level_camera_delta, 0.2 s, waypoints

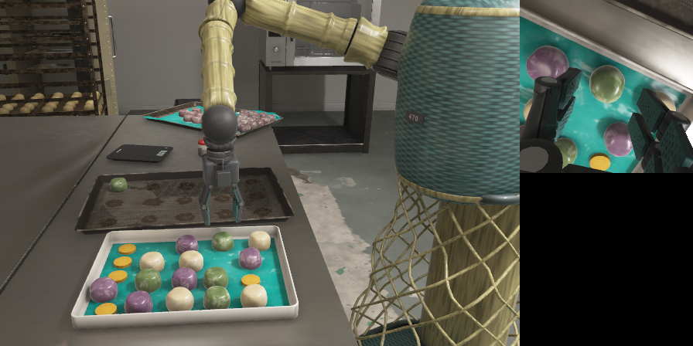R -91 517 1039, -1 100 1, 97 0 23, 64. Base. Camera 614, 0 37 93, 100 -1 0

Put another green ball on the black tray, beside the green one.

R502508499499500500500 B500500500
